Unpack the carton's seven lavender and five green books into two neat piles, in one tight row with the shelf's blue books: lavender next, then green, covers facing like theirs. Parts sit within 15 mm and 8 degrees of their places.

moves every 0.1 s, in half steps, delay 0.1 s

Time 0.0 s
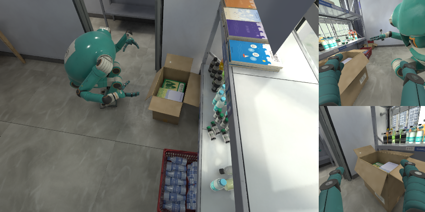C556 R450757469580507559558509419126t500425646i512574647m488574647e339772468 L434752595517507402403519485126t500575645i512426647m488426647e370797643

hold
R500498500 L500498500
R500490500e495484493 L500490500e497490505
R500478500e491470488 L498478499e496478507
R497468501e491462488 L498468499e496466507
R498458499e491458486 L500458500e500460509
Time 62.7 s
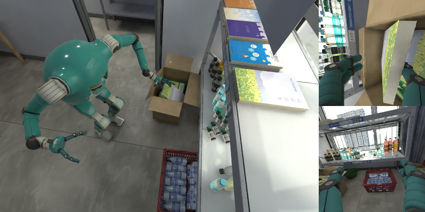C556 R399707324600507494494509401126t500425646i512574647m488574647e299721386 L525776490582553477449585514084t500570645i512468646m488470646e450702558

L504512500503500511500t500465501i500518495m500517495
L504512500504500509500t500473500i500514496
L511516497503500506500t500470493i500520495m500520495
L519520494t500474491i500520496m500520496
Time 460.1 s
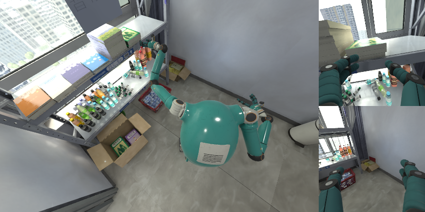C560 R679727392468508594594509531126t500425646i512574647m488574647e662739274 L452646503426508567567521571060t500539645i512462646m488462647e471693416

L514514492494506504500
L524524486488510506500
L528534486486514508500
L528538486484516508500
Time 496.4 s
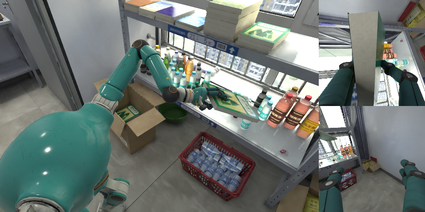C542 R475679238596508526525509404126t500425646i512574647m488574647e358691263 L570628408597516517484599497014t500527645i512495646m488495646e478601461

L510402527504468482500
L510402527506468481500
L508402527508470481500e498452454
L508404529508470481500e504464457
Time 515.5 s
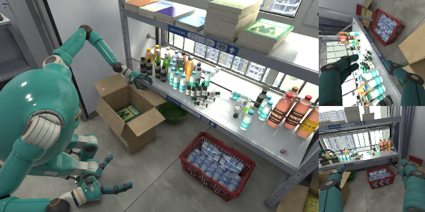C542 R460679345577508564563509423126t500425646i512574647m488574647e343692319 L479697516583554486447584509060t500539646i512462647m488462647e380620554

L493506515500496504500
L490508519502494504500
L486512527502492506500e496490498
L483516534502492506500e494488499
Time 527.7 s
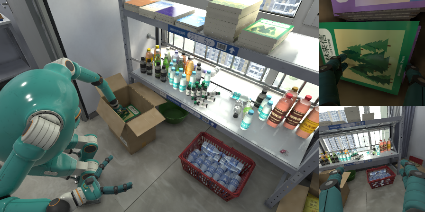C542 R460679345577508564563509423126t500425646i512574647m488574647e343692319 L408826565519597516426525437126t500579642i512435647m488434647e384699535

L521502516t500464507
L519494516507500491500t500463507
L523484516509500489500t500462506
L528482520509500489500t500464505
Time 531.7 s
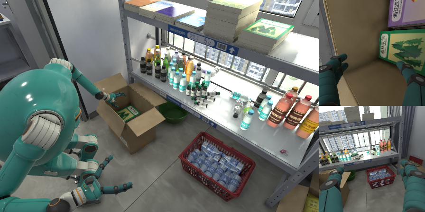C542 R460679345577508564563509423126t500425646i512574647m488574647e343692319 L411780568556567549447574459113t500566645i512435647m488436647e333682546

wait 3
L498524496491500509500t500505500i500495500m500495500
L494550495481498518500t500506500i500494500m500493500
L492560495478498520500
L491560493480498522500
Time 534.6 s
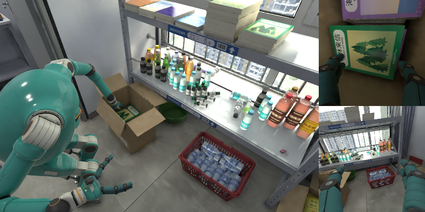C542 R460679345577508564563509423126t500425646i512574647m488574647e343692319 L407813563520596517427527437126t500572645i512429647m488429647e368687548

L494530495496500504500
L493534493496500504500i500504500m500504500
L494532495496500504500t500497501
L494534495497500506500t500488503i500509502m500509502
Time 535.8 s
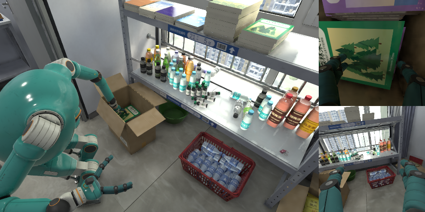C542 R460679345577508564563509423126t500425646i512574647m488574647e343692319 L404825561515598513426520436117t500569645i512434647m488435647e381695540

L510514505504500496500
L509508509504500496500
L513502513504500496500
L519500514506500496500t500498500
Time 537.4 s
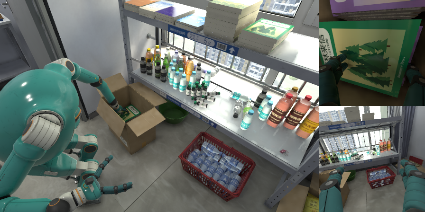C542 R460679345577508564563509423126t500425646i512574647m488574647e343692319 L409827565520596518427527438126t500577642i512434646m488434647e382700534

L519494514t500464507
L513492509t500463506
L517484511t500462506
L523478516503500492500t500464504
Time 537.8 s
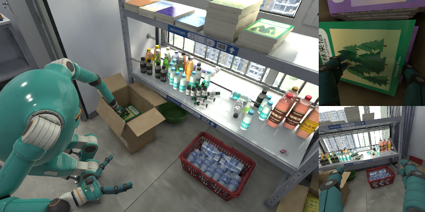C542 R460679345577508564563509423126t500425646i512574647m488574647e343692319 L407827564520596518427527437119t500570645i512434646m488434647e379700535

L528474518505500492500t500465504
L528476520505498492500t500464504
L528480522t500463504
L526478518
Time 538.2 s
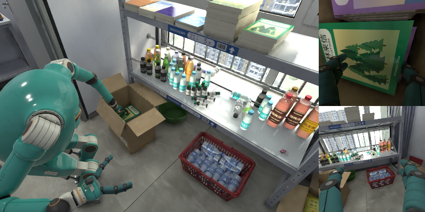C542 R460679345577508564563509423126t500425646i512574647m488574647e343692319 L407825564521596519427529438120t500571645i512434646m488434647e372698538

L526464518505500492500t500462503e463486517
L528450518507500489500t500462503
L530440520507500487500t500462503
L532434521509500487500t500462503
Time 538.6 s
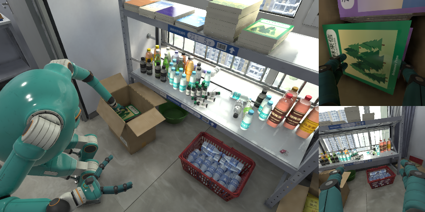C542 R460679345577508564563509423126t500425646i512574647m488574647e344692319 L407818564523595521428531438118t500570645i512434646m488434647e365696542

L534432521511500485500
L536430521512500481500
L536428519518500474500t500462502
L538428519522500470500
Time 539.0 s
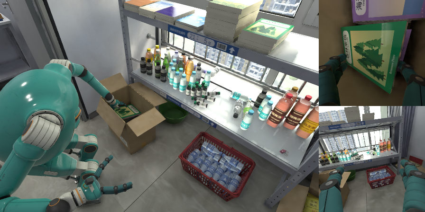C542 R460679345577508564563509423126t500425646i512574647m488574647e343692319 L408804565530591527430541441115t500567646i512434646m488434647e350687547

L538430521524500470500
L513444507520500476500t500490499
L513444507518500478500t500503500
L508454505516500481500t500509500
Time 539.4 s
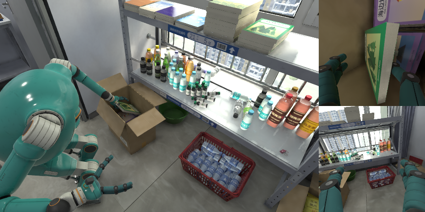C542 R460679345577508564563509423126t500425646i512574647m488574647e344692319 L413791568544581539438559447085t500536648i512434646m488434647e340687545

L506466501514502481500t500511500
L504474500515502483500t500512499
L504474500515500483500t500513499
L502474500515500483500t500514498
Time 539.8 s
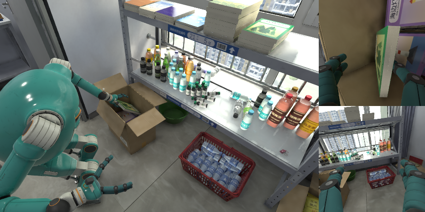C542 R460679345577508564563509423126t500425646i512574647m488574647e343692319 L414783569555568548448573456105t500556647i512434646m488434647e329691537

L504474502514500481500t500512498
L508470501516500479500t500509498
L508468501520500476500t500505499
L506474501518500478500
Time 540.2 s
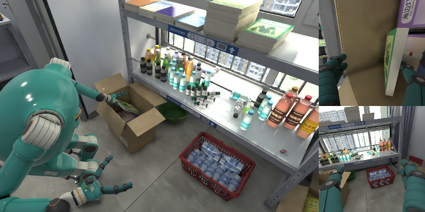C542 R460679345577508564563509423126t500425646i512574647m488574647e343692319 L415777570563555555458583464120t500571644i512434646m488434647e323696529

L502488500t500499501
Lt500497501
Lt500495502
Lt500493502
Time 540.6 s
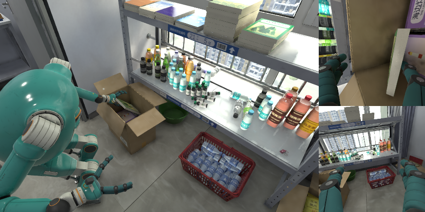C542 R460679345577508564563509423126t500425646i512574647m488574647e343692319 L415775570566548558464588469123t500574644i512434646m488434647e321701521

Lt500493502
Lt500493502
Lt500493502
Lt500493502
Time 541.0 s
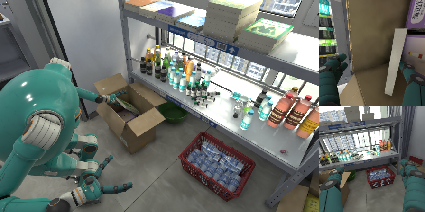C542 R460679345577508564563509423126t500425646i512574647m488574647e343692319 L415775570566548558464588469118t500570645i512434646m488434647e321701521

hold
hold
Lt500496501
L500502502t500499500i500508500m500506499
L502506502496500504500t500501500i500512500m500511500
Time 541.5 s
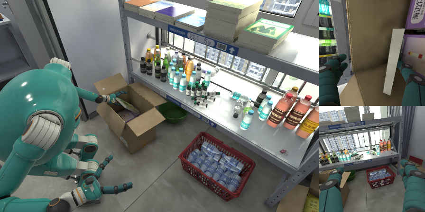C542 R460679345577508564563509423126t500425646i512574647m488574647e343692319 L415775570566548558464588469115t500567646i512434646m488434647e321701521

L502510504495500506500i500512500m500511500
L504510504495500506500i500512500m500512500
L504512504493500509500t500499500i500512500m500511500
L504512504493500509500i500512500m500511500
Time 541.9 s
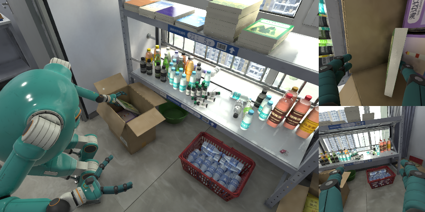C542 R460679345577508564563509423126t500425646i512574647m488574647e343692319 L416777571564553556460585466104t500570645i512449646m488449647e323699526

L502512506495500506500i500512500m500512500
L502512506495500506500i500512500m500512500
L504510506495500508500i500512500m500512500
L504512504495500508500i500512500m500512500
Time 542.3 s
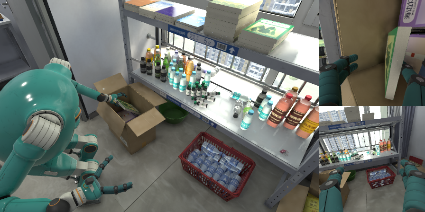C542 R460679345577508564563509423126t500425646i512574647m488574647e343692319 L416780572562558553456581462092t500570645i512462646m488461647e325697529

L504512504493500507500t500494501i500503500m500504500
L502512504493500507500t500482502i500502499m500502499
L502510504495500508500t500472502i500507498m500508498
L504510504495500508500t500464499i500516495m500516495e524482528
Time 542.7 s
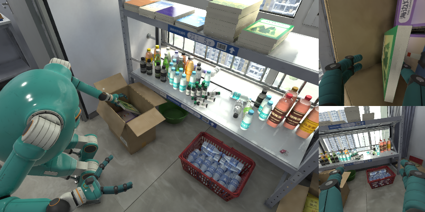C542 R460679345577508564563509423126t500425646i512574647m488574647e343692319 L417783572558564550452577458078t500565645i512470646m488469647e329695534

L504510506493500509500t500469497i500517495m500517495e526484528
L504512506493500509500t500475496i500518495m500518495e522488520
L504514506495500506500t500474492i500521495m500520495e521496514
L509518509t500479492i500518496m500518496e522506504
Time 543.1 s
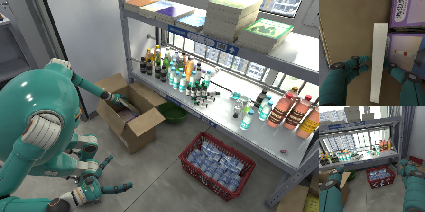C542 R460679345577508564563509423126t500425646i512574647m488574647e343692319 L418785573554570547447571455025t500530645i512488641m488487642e334692539

L515526513t500502502i500486506m500485506e526518494
L520538518t500502504i500479505m500479506e533530485
L522538518i500477504m500477504e533530483
Lt500500502i500490501m500491501
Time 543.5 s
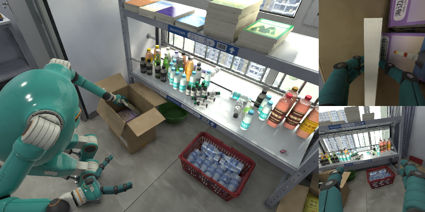C542 R460679345577508564563509423126t500425646i512574647m488574647e343692319 L421791575553571546446570454027t500526645i512483646m488482646e339695538

L502502502t500498501i500500499m500500499
Lt500497500i500504499m500504499
hold
L502502502t500496499i500505500m500505500
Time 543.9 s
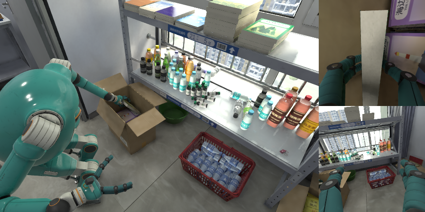C542 R460679345577508564563509423126t500425646i512574647m488574647e343692319 L422793576553571546446570454037t500528647i512474647m488474647e341697537

L504506504t500496498i500505500m500505500
L504508504i500505500m500505500
Lt500497499i500505500m500505500
Lt500499500i500505500m500505500
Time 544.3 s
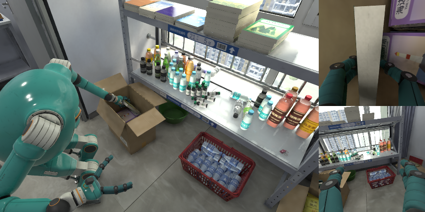C542 R460679345577508564563509423126t500425646i512574647m488574647e343692319 L422795577553571546446570454030t500526646i512479646m488479647e342698537

L502498500t500499500i500505500m500505500
Li500505500m500505500
Li500505500m500505500
Li500505500m500505500
Li500505500m500505500
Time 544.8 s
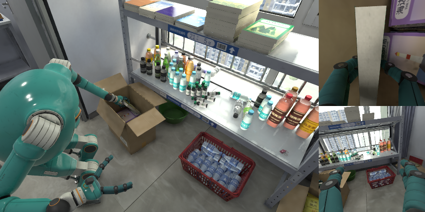C542 R460679345577508564563509423126t500425646i512574647m488574647e343692319 L422794577553571546446570454023t500527646i512487647m488487647e342698537

Li500505500m500505500
L500498500i500505500m500505500
Li500505500m500505500
L502498502t500494499i500502499m500503499
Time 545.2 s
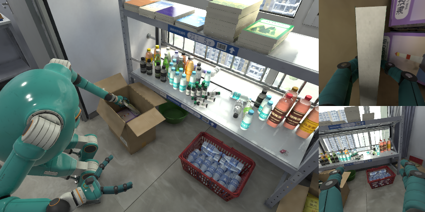C542 R460679345577508564563509423126t500425646i512574647m488574647e343692319 L422794576553571546446570454019t500527646i512491647m488491647e342698537

Lt500483494i500509495m500510495
Lt500472489i500516491m500516491
L500498500t500469486i500519489m500519489
Li500519490m500519489
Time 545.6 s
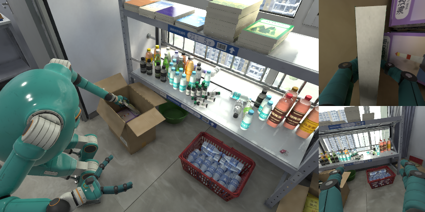C542 R460679345577508564563509423126t500425646i512574647m488574647e343692319 L423794577553571546446570454014t500525645i512494646m488494646e342698537

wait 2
L500496500
hold
L496486496
L489466491
L485448489
L485432487502500498500
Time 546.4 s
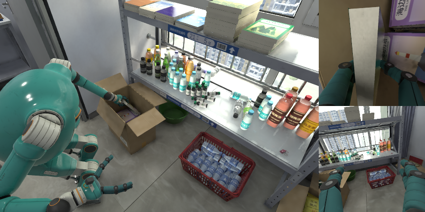C542 R460679345577508564563509423126t500425646i512574647m488574647e343692319 L421790575553571546446570453014t500525645i512493646m488494646e340695538

L489418489504500496500e464444529
L493406493504500496500t500472488i500520489m500520489e469436533
L496398494504500496500e470430531
L496394496505500494500e474426528
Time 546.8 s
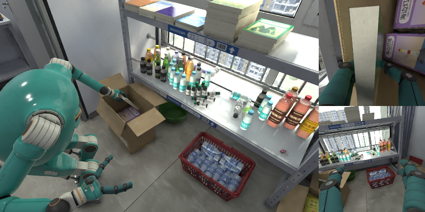C542 R460680345577508564563509423126t500425646i512574647m488574647e343692319 L419771574554570547447572455014t500525645i512493646m488494646e332683545

L496392498505500494500e478424526
L496392496505500494500e480422522
L498392496505500494500e486418519
L500392496505500494500e489418515
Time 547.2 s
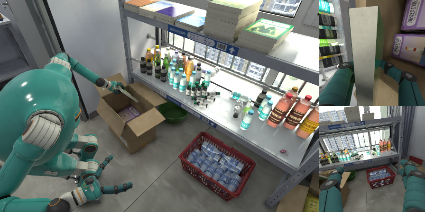C542 R460679345577508564563509423126t500425646i512574647m488574647e344692319 L418747573557566549450575457014t500525645i512493646m488494646e327665551

L507400489505504494500e493424511
L520412476505510494500e499436508
L535428463505516494500e513454509
L552444449506522496500
